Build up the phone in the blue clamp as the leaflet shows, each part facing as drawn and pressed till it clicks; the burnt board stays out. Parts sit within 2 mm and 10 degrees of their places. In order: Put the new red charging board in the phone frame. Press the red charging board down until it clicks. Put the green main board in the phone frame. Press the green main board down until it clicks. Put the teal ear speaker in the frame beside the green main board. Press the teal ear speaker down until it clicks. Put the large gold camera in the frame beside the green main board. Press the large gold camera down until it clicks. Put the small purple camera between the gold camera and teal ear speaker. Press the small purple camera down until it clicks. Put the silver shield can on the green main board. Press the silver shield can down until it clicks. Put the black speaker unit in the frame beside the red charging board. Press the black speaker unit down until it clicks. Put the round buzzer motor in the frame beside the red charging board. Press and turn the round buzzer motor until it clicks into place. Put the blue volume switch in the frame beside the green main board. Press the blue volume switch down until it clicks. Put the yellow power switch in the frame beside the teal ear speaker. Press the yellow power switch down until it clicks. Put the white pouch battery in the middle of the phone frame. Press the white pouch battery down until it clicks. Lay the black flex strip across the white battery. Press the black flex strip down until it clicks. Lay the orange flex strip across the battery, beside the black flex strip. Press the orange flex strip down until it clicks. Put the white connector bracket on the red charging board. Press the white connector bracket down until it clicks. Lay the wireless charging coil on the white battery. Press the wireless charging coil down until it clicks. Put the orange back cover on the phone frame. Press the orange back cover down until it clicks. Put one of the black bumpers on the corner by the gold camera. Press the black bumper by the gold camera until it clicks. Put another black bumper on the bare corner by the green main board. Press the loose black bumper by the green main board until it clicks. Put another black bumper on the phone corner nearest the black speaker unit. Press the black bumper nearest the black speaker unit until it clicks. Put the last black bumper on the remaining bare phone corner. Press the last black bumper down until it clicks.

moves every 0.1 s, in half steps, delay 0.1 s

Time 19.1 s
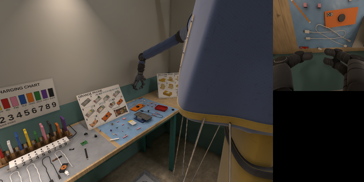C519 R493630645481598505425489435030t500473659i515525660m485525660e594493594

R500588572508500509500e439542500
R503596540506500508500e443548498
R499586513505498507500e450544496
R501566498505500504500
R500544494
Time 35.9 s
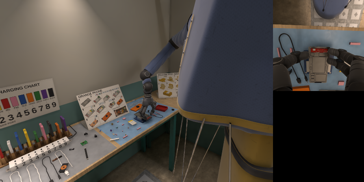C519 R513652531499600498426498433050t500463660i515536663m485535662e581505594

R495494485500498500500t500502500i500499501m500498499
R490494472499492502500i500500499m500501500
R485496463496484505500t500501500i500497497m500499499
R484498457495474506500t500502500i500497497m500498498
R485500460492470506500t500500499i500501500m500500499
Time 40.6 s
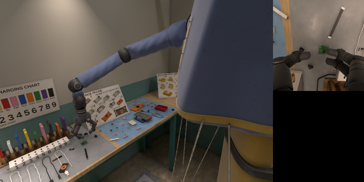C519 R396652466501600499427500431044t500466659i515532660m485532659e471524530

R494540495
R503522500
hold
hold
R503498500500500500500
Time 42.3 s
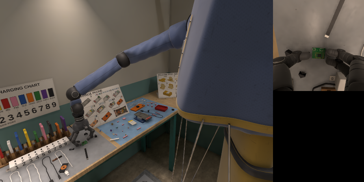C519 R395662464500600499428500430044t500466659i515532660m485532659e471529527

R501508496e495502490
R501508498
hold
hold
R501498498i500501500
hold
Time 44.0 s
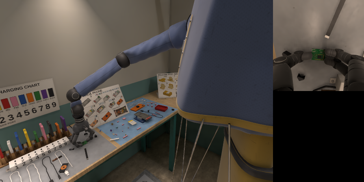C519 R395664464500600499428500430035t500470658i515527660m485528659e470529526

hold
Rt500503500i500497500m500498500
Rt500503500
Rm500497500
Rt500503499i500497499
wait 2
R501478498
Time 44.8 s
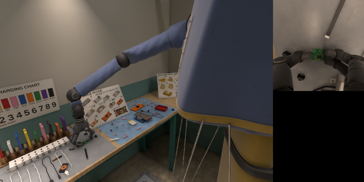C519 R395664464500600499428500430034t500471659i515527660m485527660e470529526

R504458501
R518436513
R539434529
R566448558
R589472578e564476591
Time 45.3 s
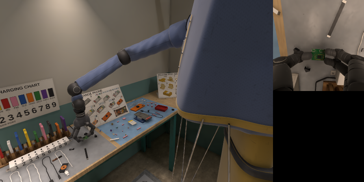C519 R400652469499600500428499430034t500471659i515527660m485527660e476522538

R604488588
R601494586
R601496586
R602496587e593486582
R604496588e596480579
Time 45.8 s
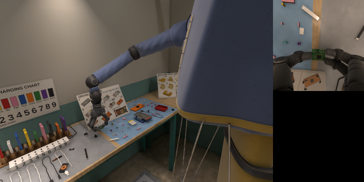C519 R425649491499600500428499430034t500471659i515527660m485527660e499518563

R602494587
R602496587
R604494588
R602494587e611480558
R601494588e613474554
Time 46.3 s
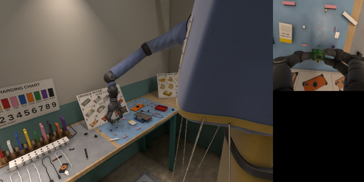C519 R452648515500600500428499430034t500471659i515527660m485527660e528513581

R598494586e615474548
R602496587e618474542
R602494587
R598494583
R586502572
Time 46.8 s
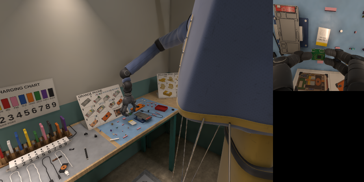C519 R477648538500600499428500430034t500471659i515527660m485527660e559506591

R572510561
R545522537
R519526514
R506516502
R501504498
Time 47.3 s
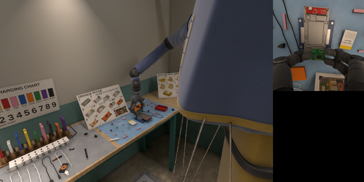C519 R490652549500600499428500430034t500471659i515527660m485527660e570506593

hold
hold
hold
hold
hold
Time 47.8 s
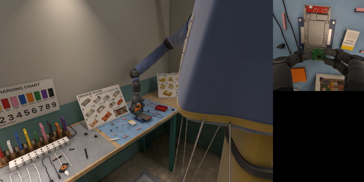C519 R490653550500600499428500431034t500471659i515527660m485527660e570506593

hold
R501504498
R503512497
hold
R500500497502500501500
hold
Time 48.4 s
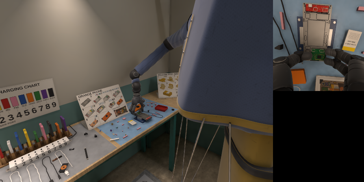C519 R490655549500600500428500430034t500471659i515527660m485527660e569507593

hold
R501500498e494496500
R503502500
R501502498
R503502497
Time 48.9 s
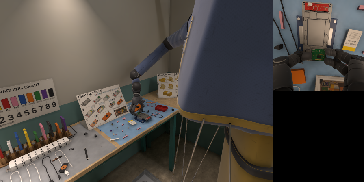C519 R490655550500600500428500430034t500471659i515527660m485527660e568506593

hold
hold
Rm500497498
R501498498
hold
hold
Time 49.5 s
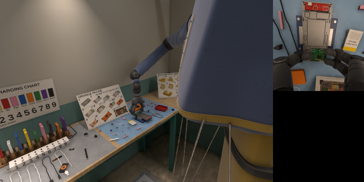C519 R490656550500600500428500430034t500471659i515527660m485527660e568506593

Rt500502500i500499500m500498500
Rt500500499i500499500m500500501
Rt500498500i500502500m500502500
Rt500497500i500503500m500503500
hold
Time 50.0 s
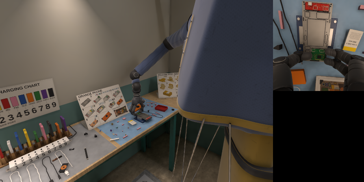C519 R490656550500600500428500430037t500469658i515528660m485528660e568506593

hold
R501494496m500501500
R501490496
R495488493i500501500
R486488485
R480492477
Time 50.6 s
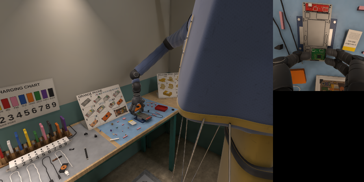C519 R490655549500600500428500431040t500467659i515530660m485530660e567506593

R477494475t500501500
R482498479
R486498485
R494504492
R498512496
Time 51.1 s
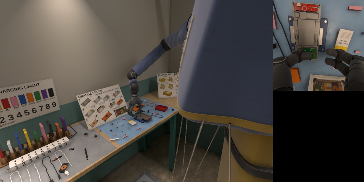C519 R485654544500600500428500430039t500468659i515530660m485530660e562508592

R503518497
R501520496
R501522496
Rt500499504
R501510496
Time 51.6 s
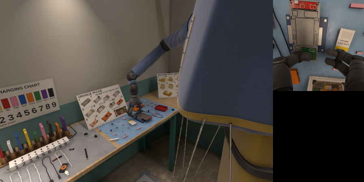C519 R485657545501600501428501431038t500469654i515530660m485530660e560509591

R500500494t500498506
R500490494t500498506
R501482496t500498506
R503480497t500498504
Rt500499501
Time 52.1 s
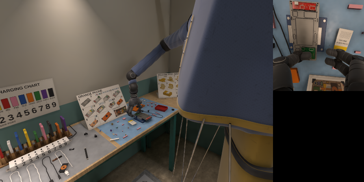C519 R484654544500600500428500430040t500467661i515530660m485530660e562508592

R503492497t500501497
hold
hold
R492488491t500509499i500492500m500492500
R483478480t500501499i500499500m500499500e480490498
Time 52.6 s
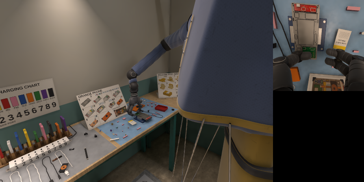C519 R485653544500600500428500430039t500468659i515530660m485530660e563507592

R464476463500502500500t500502499i500498500m500498500e454498492
R447482448t500504500i500495500m500495500
R432490432501504498500t500509500i500495500m500495500
R423490424501504498500t500503500i500495500m500495500
R418490420500506500500t500502500i500495500m500495500e403520468
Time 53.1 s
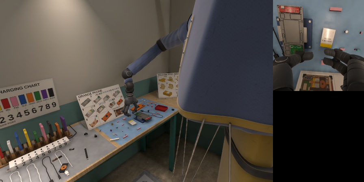C519 R472649532500600500427500432023t500477658i515523660m485523660e545510588

R418492420500506500500t500501500e403514465
R420494422500506500500t500502500
R421498423500504500500t500499500
R435512435500504500500t500501499i500498499m500498499
R452526452t500500499i500499500m500499500
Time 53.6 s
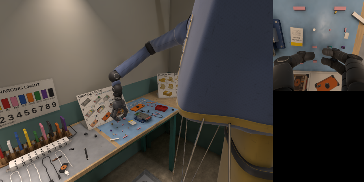C519 R451649512501600500424500436018t500478658i515519660m485518660e520515577

R476534473t500502499i500498499m500498499
R494530489t500502501i500500501m500501501e488516489
R503518500t500501500i500499500m500499500
R501502498t500501501i500501501m500501501
Ri500501500m500501500
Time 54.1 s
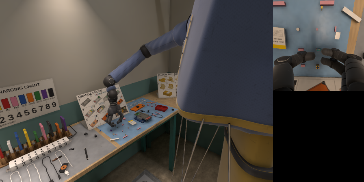C519 R446656508501600500423500436015t500480658i515517660m485517660e516519573

hold
hold
hold
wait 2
R501500498
R501504498
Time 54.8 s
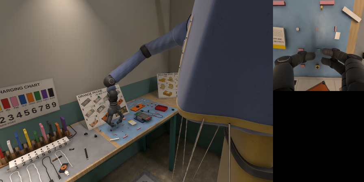C519 R446656508500600500423500436016t500480659i515518660m485518660e516519573

R503508497497500500500
R503510497
R501510498
R498508499
R500508497
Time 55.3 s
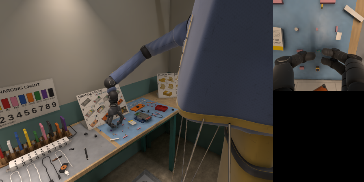C519 R446659508500600498423499436016t500480659i515518660m485518660e516521573

R501510498
R503510497
R503506497
R503502497
hold
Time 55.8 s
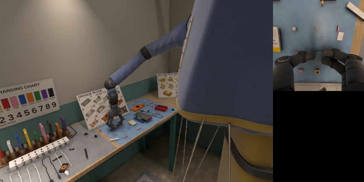C519 R446662508500600498423499436016t500480659i515518660m485518660e516522573

hold
Rt500503500i500497500m500498500
Rt500505500i500495500m500495500
Rt500505500i500495500
Rt500504500i500495500m500495500
Rt500503500i500495500m500495500
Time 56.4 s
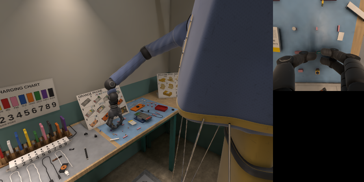C519 R446662508500600498423499436007t500485659i515514660m485514660e516522573

Rt500498500i500500499m500495500
Ri500500499m500495500
Rt500502499i500498499m500500499
Rt500504498i500496499m500500499
Rt500505498m500500499
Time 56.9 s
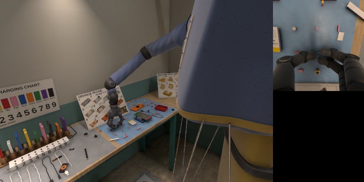C519 R446662508500600498423499436004t500484659i515514660m485509660e516522573

Ri500495498
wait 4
R500498497
hold
hold
hold
R503480497
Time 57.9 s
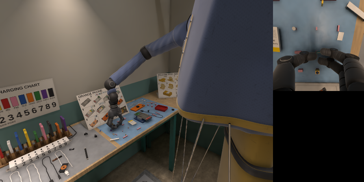C519 R446662508500600498423499436004t500485659i515514661m485509659e516522573

R506460500
R521444516
R542444534500502500500e551462536
R569458558500504500500e575462545
R588476572501504498500e594470548
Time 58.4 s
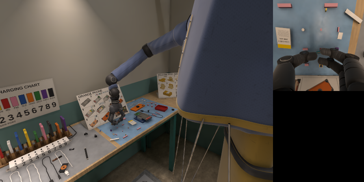C519 R452651513500600498423499437004t500485659i515514661m485509659e526514580

R599488581501504498500e608476547
R597492580500504500500e615478542
R597492580500504500500e614474536
R597492580501504498500i500494496
R594492577501504498500
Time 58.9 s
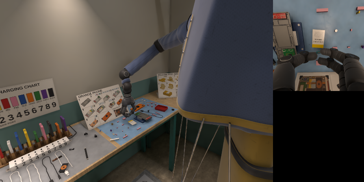C519 R476649534500600499420499440004t500485659i515514661m485509659e556507591

R594494580501504498500
R585500570500504500500
R567506557
R542518534
R519524514
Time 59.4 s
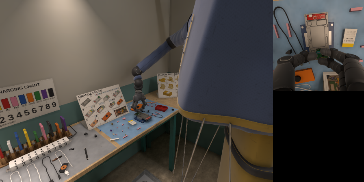C519 R497649552500600499419499442004t500485659i515514661m485509659e579503594

R506516502503500500500
hold
hold
R503496497
hold
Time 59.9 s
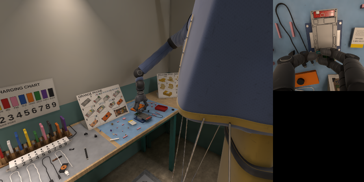C519 R499653554500600500419500442004t500485659i515514661m485509659e579504594

hold
hold
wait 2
R500504497
R500510497e490502499
R500508497
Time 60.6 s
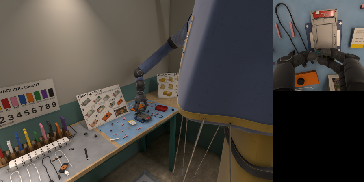C519 R499654554500600500419500442004t500485659i515514661m485509659e578504594

hold
hold
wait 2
R501500498
R501502498
R500502497
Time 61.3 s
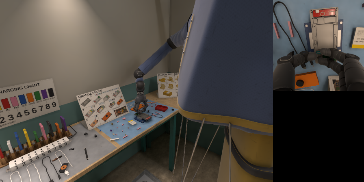C519 R499655554500600500419500442004t500485659i515514661m485509659e577504594

R500502497
hold
hold
Rt500503499i500496499
Rt500501500i500498500
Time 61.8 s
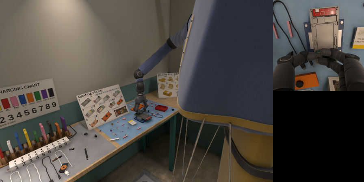C519 R498655554500600500419500442004t500485659i515514660m485509659e577505594

Rt500499500i500501500m500501500
Rt500498500i500503500m500503500
Rt500496500i500504500m500504500
hold
Ri500503501
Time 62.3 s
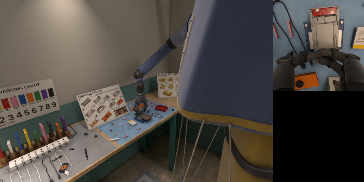C519 R498656554500600500419500442009t500482660i515515659m485512659e577505594

Ri500503501
Ri500503501
R501492496i500503501
R501486496499500502500
R495486488496500505500t500501499i500500501m500503500
R492488479495500509500i500498500
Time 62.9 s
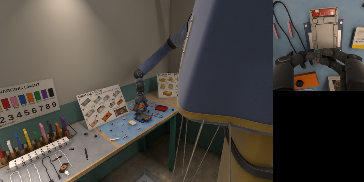C519 R498654553499600499419499442013t500481660i515519660m485513659e578504594

R493494478492500512500m500503501
R498500485492500512500
R499508492t500501500
R498512496497500503500
R500514497
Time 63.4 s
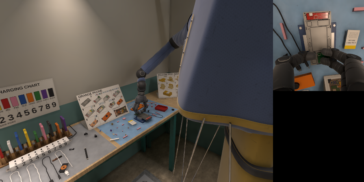C519 R496655550492600495419490442012t500482658i515517660m485516660e582504594

R500516497
R500514497
R498510496t500498504
R498502496t500497505
R498494496t500497506
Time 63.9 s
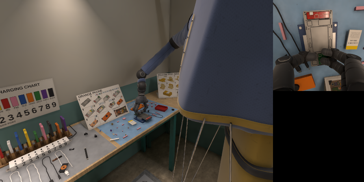C519 R497656550492600494419490442010t500484655i515517660m485516660e582504594

R498486496
R500480497t500497504
R501482498
Rt500500499
Rt500501497
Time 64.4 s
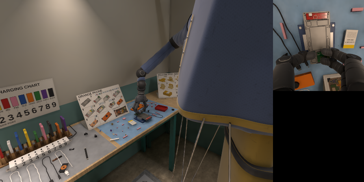C519 R496653550492599494419490442013t500481661i515517660m485516660e583503594

hold
R498496496t500499499i500501500m500502500
R489490491
R475482486t500499500m500502500
R452482476i500501500e453504499
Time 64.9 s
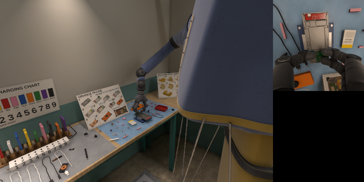C519 R494651548492599494419490442015t500481659i515518660m485518660e582503594

R431486466501500498500e425512495
R411490456503500497500e400520489
R399492451504502495500e387526483
R393492449504502495500e377524477
R395492447504502495500e376520471
